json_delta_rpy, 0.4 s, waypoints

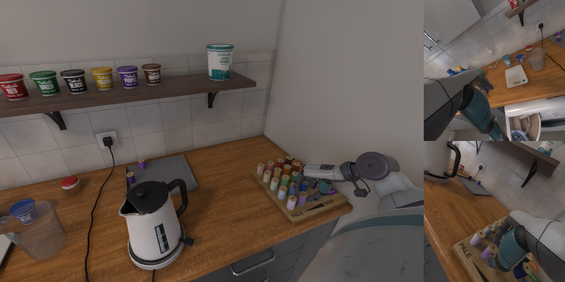R 309 -667 72, 16 1 -99, 98 11 17, 19, tips 22 30 154, 23 85 155, 9 54 83. L 447 455 326, 0 0 -100, -100 0 0, 119, tips 21 14 152, 30 -130 154, 6 -130 154. Base. Head -39 32. Camera 120 -57 631, 66 -54 -52, -64 -77 0

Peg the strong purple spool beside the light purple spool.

{"right": {"position": {"x": 47.5, "y": 29.9, "z": 40.7}, "rotation": {"roll": -0.1, "pitch": 0.0, "yaw": 0.9}, "grip": 0.15, "thumb": {"thumb_x": -1.0, "thumb_y": 0.6, "thumb_z": 0.0}, "index": {"index_x": -1.0, "index_y": 1.0, "index_z": 0.0}, "middle": {"middle_x": 0.0, "middle_y": -0.5, "middle_z": 8.0}}, "left": {"position": {"x": 0.0, "y": 0.2, "z": 0.1}}}
